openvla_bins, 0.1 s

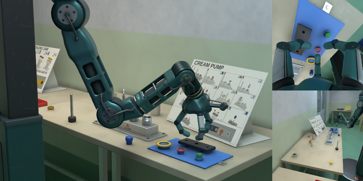R 202 161 1467, 0 97 23, -77 14 -62, 37, tips 0 -28 137, 23 13 137, -23 13 137. Base. Camera 1397, 0 -98 -22

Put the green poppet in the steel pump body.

129 130 121 127 137 131 66 128 128 128 128 128 128 128 128 128 128 128 128
